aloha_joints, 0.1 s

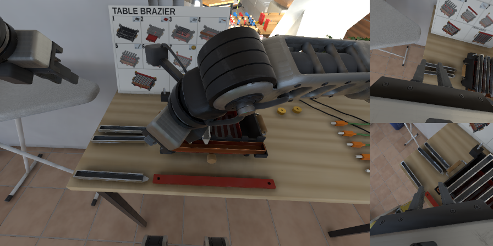R joints 86 22 -79 132 -112 76 49, 315 61 154, 28 50 -82, 87 -49 0, 36. L joints 116 76 -95 133 -100 81 57, 414 272 214, 56 -2 -83, -3 -100 1, 28. Torso joints 358. Base. Head 1 49. Camera 118 2 409, 66 1 -75, 2 -100 0
[2.018, 1.329, -1.659, 2.322, -1.746, 1.410, 0.989, 0.25, 1.505, 0.391, -1.381, 2.298, -1.962, 1.325, 0.863, 0.32, 0.358, 0.000, 0.000, 0.000, 0.022, 0.853]

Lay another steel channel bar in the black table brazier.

[2.002, 1.414, -1.655, 2.320, -1.765, 1.390, 0.900, 0.25, 1.461, 0.245, -1.439, 2.186, -2.002, 1.257, 0.751, 0.32, 0.358, 0.000, 0.000, 0.000, 0.020, 0.852]
